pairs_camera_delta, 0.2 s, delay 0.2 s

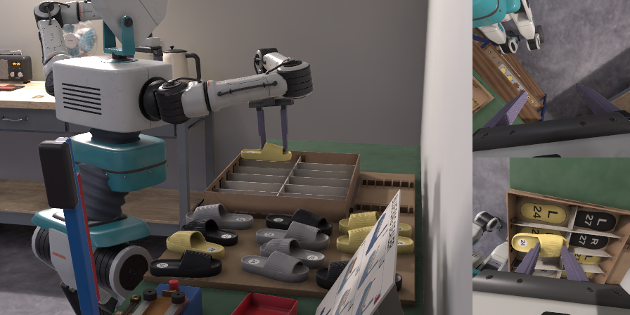R 115 -36 2119, 8 99 12, 97 -5 -25, 53. L -309 -242 2404, 1 97 26, -75 -16 64, 128. Base. Camera 626, -1 -97 -26

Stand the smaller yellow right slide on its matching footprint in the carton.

R: position x=+0 y=+47 z=+13 rotation rx=+0.3 ry=+0.4 rz=+0.6 grip=-6 | L: position x=+0 y=+0 z=+0 | base forward=+0 left=+0 turn_left=+0.0
